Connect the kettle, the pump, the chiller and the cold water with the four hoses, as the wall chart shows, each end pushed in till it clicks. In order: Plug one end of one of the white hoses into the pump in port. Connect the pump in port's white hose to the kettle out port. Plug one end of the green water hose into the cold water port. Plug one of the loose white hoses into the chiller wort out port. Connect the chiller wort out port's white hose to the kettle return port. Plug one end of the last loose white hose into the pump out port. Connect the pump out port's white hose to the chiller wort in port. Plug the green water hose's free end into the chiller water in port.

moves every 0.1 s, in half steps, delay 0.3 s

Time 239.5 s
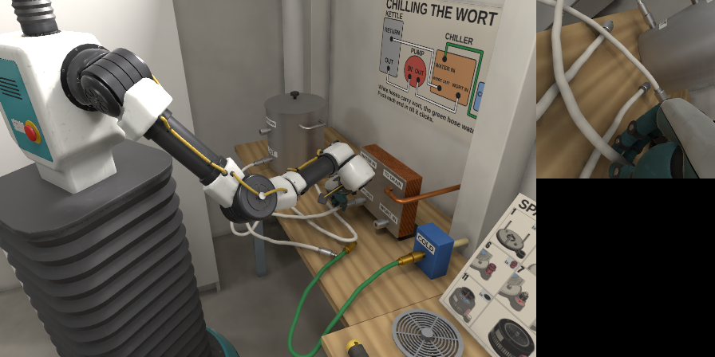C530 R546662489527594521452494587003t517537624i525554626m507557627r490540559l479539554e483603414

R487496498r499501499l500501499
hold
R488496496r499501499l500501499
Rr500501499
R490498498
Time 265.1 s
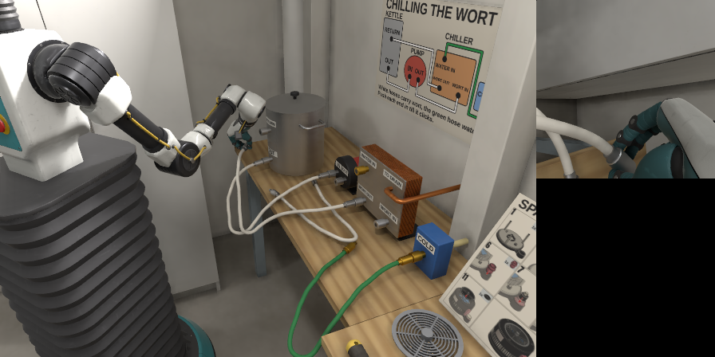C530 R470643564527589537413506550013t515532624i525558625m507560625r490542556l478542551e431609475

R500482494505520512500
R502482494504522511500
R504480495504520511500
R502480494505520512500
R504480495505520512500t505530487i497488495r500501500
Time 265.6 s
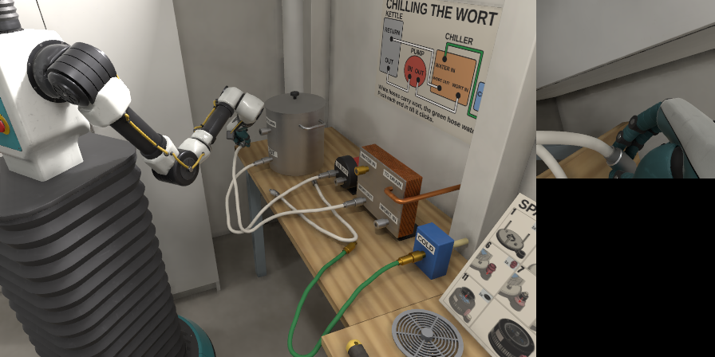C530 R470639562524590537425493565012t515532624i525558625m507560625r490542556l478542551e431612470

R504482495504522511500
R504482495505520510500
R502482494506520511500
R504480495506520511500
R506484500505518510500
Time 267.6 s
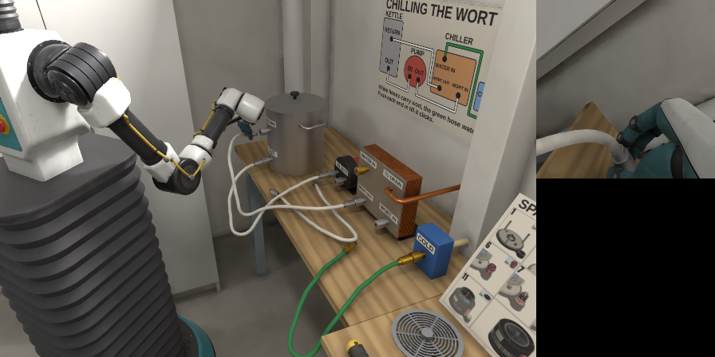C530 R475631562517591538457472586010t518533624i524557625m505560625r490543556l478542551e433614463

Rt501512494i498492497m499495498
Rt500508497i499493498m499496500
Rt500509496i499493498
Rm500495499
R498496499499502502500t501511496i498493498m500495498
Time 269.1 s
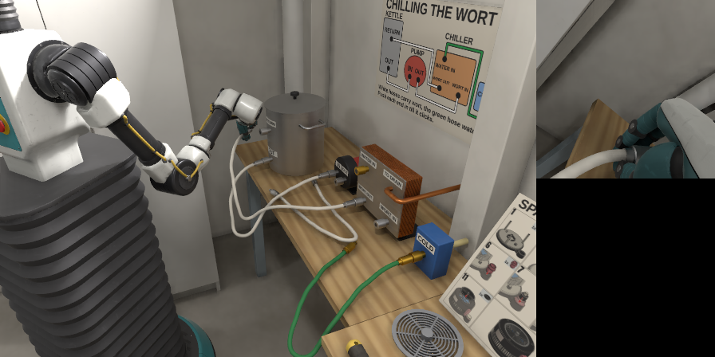C530 R471634559504596527475475593000t516544622i523552624m505550623r490543556l478541551e432614464

R495502496492512515500
R497502497492512515500
R498502499492512515500t501515494i498491496m499494497
R500502500492512515500t502518492i498489495m499492496
R500500500495508509500t502520490i498488495m499491495
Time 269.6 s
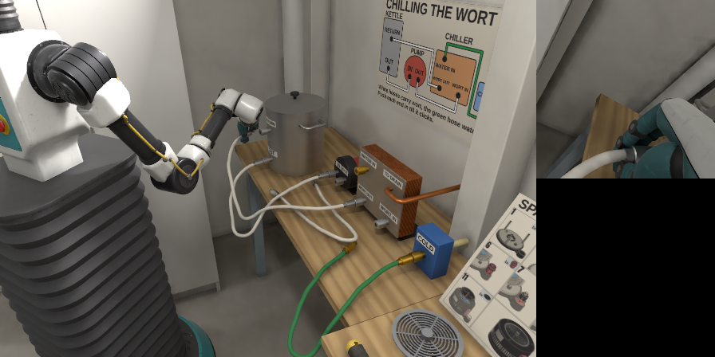C530 R470635558493598520489479597000t516544622i523552625m506550623r490543556l478541551e432614465

R497496500497504503500t503521490i497487495
Rm500491495
hold
R498498499t503522490i497487494m500491495
R502502504503496497500
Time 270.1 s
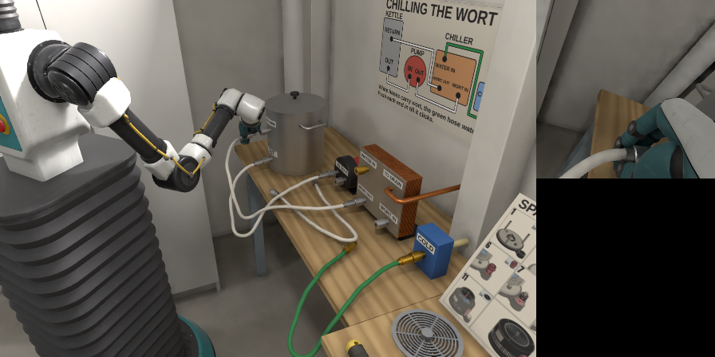C530 R470636558487598517497482598000t516544622i523551625m505549623r490543556l478541551e432613466

R506506508502490494500t502522489m498491495
R508506512502488491500
R508504512502490491500m499490495
R505502507501494496500t503522489
hold
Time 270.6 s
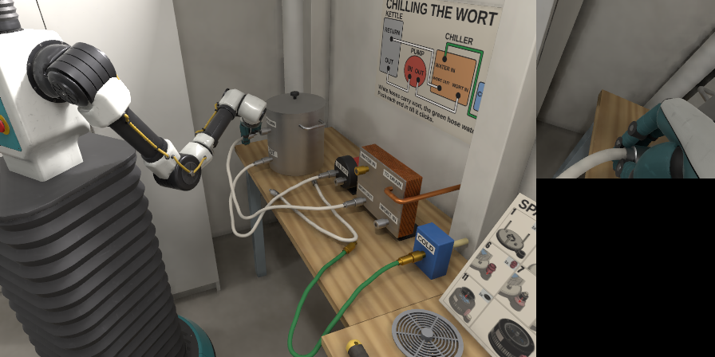C530 R472638560490598518489481598000t516545622i523551625m505548623r490543556l478541551e434612467

Rm503492495
hold
hold
R497496500501494496500
R497496500501486493500
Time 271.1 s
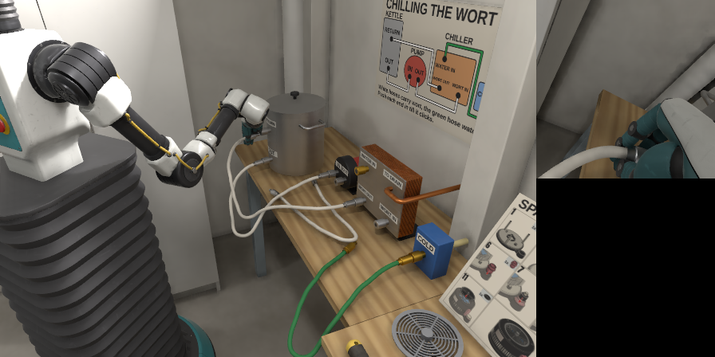C530 R473638561491598518487481597000t516545622i523551625m502548623r490543556l478541551e434611468

R498496499502486491500
R498496499502490494500
R497496500501494496500
hold
R497496500
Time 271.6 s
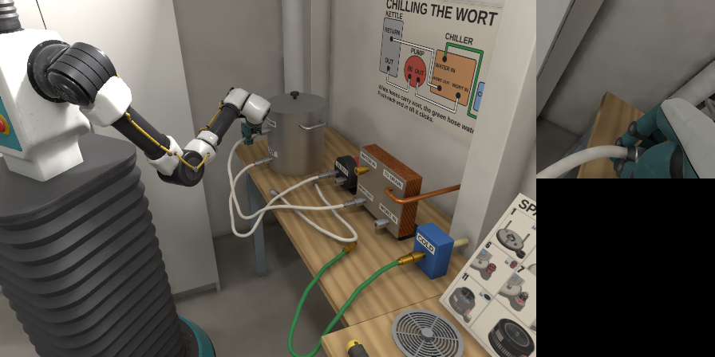C530 R473638561494598519478481596000t516545622i523551625m503548623r490543556l478541551e435611468

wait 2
R500496500
R502496501
R503496503500498500500
R503496503
R503496503
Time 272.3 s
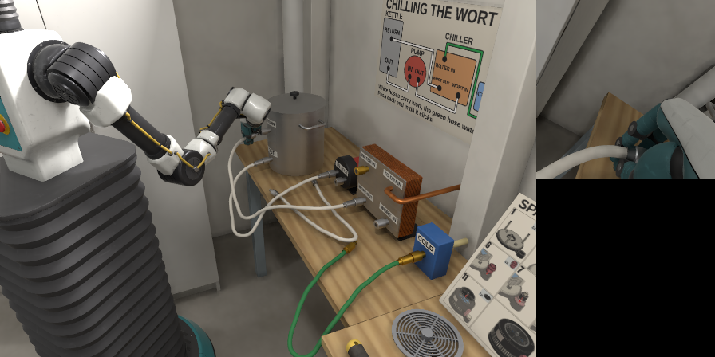C530 R474638561495598519477481595000t516545622i523551625m503548623r490543556l478541551e436610469

R502496501
R500496500500500500500
hold
R498498499
hold
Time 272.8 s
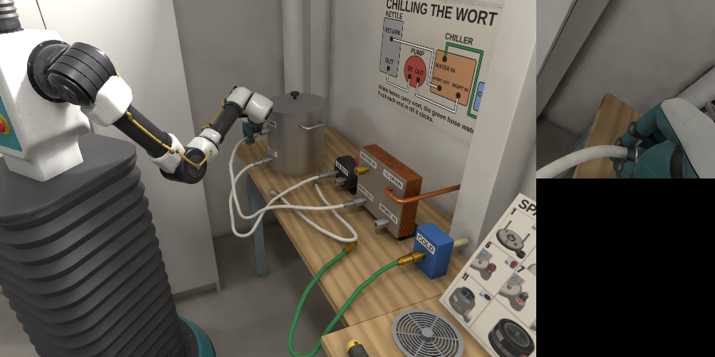C530 R475638562495598519475481595000t516545622i523551625m503548622r490543556l478541551e437609470

hold
R500498500
hold
R502498501
R502498501
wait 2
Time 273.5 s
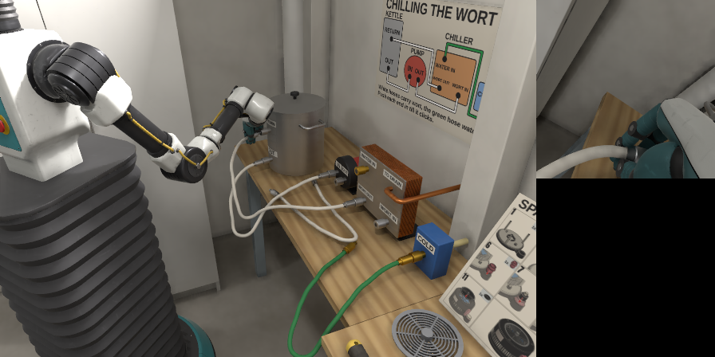C530 R475638562495598519475481595000t516545622i523551625m503547622r490543556l478541551e437609470

R502496501497500503500
R502496501498502506500
R499496502496502507500
R499496502496502507500
R499496502496502507500
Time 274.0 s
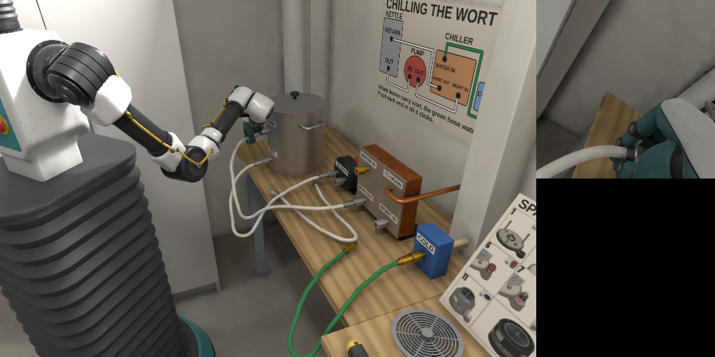C530 R475638562493598518476481595000t516545622i523551625m503547622r490543556l478541551e438609470

R499496502496502507500
R497496500496502507500
R498496499496502507500
hold
hold
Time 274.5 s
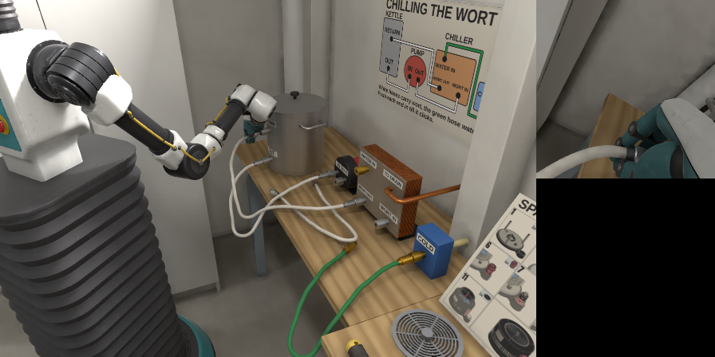C530 R475637562487598515478483596000t516545622i523551625m503547622r490543556l478541551e439607472

hold
R500498500
R502498501
hold
R503498503
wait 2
Rm502492496
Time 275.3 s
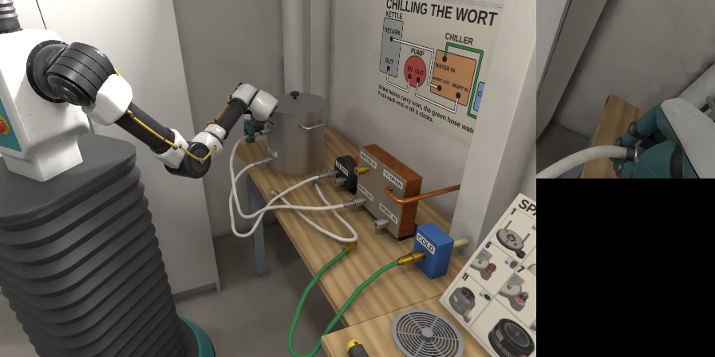C530 R475637562486598514478483596000t516545622i523551625m503547622r490543556l478541551e440607472

R502498501
R496498499
R493498496
R491498498
R492500501
R494500500499500502500
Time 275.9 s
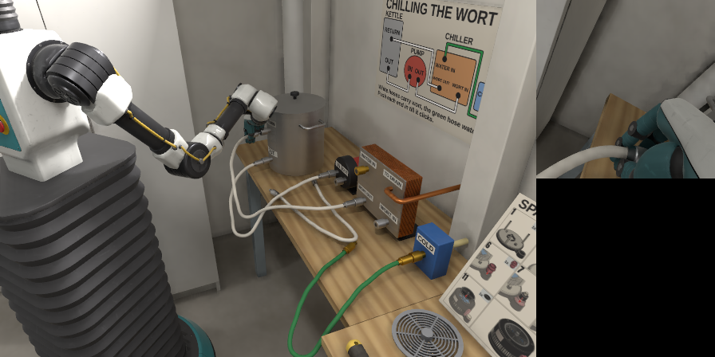C530 R475637562486598514479483596000t515545622i523551625m502548623r490543556l478541551e439607472

R497500503
R500500503
R502500504
hold
hold
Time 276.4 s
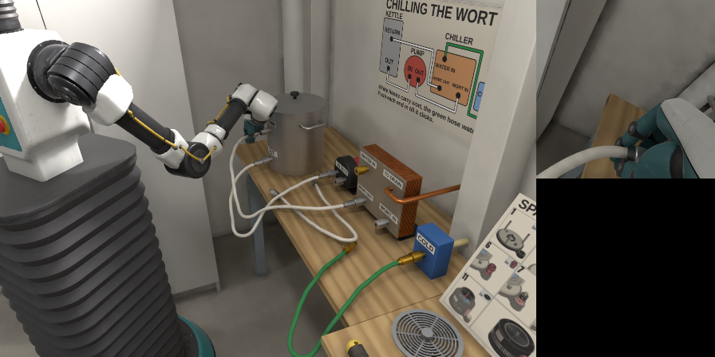C530 R475637562486598514479483596000t515546622i523551625m503547622r490543556l478541550e440607472

R502498501
R501496498
R500494497
R500492497
R500492497
hold
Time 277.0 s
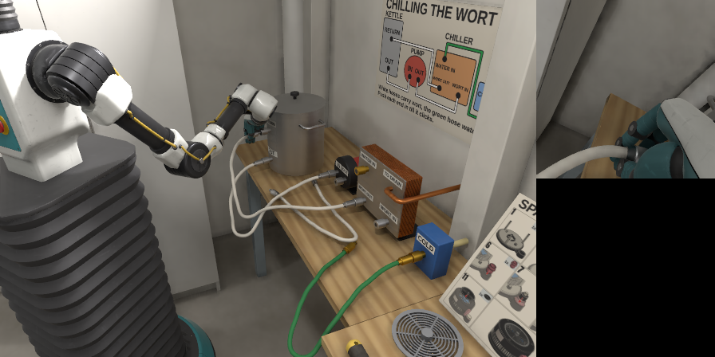C530 R475637562486598514478483596000t515546622i523551625m503547623r490543556l478541551e440607472

hold
hold
R500494500503500497500t503517492i497489495m503493496
R502494501504500495500t502515494i497490496m503495497
R502494501502498494500t502513495i498491497m502495498
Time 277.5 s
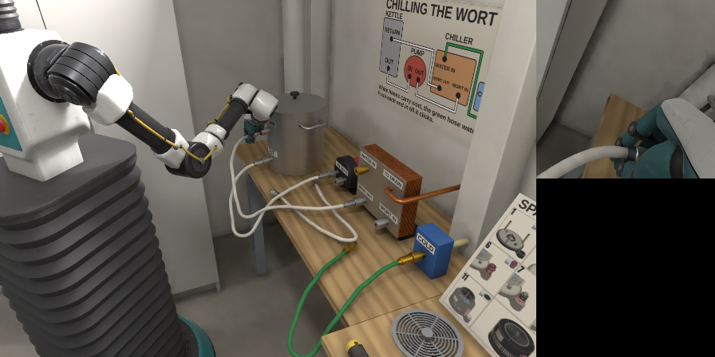C530 R475637562485598513478484596000t515546622i523551625m502548623r490543556l478541551e440607472

R500496503502498494500t501512495i498491496m499496498
R499496504504498493500t500511495i498491496
R499496504505498494500t500511496m499496498
R500494506504498495500t500510496i498492497
R502494504502498494500
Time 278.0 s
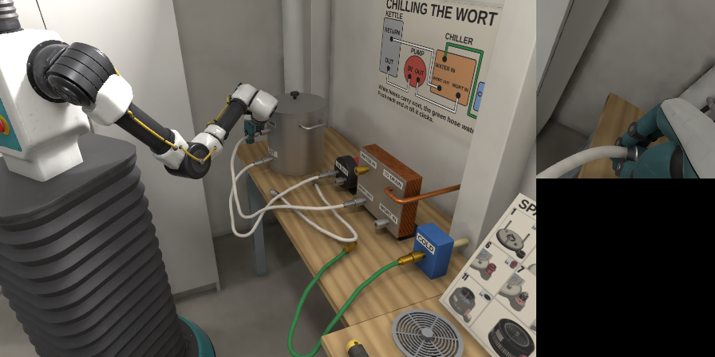C530 R475637562489598515476483596000t517545622i524551625m506548623r490543556l478541551e439608471

Rt500510496
hold
hold
R499492504500500503500t501517493i497489496m500494497
R499492504499502504500t502522490i496487494m500492495
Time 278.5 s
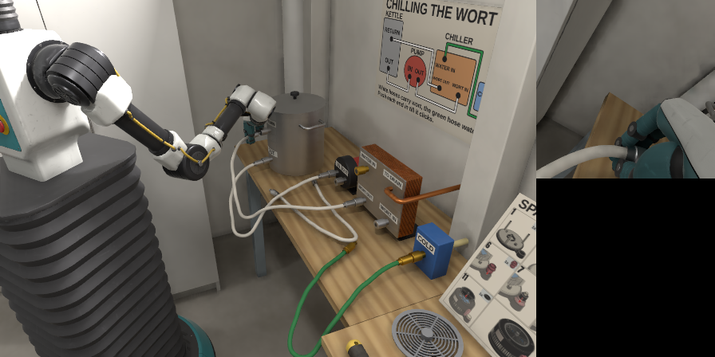C530 R475638562493598517474482595000t517544623i524551625m505547623r490543556l478541551e439608471

R502492504498502506500t502522489m499492495
R500492503498502506500t501523489i495487494m498492495
R500492503496502507500
R500492503496502507500
R502492504496502507500i496486494
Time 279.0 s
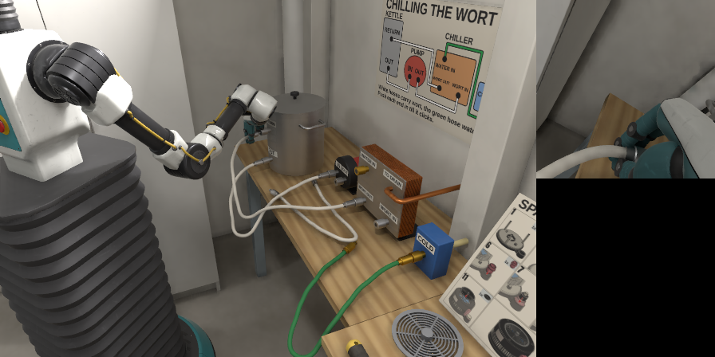C530 R475637562489598516476482595000t517545623i525551625m507546623r490543556l478541551e440607472

R502492504495502506500
R503492503495502506500
R503494503496502507500
R503494503
hold
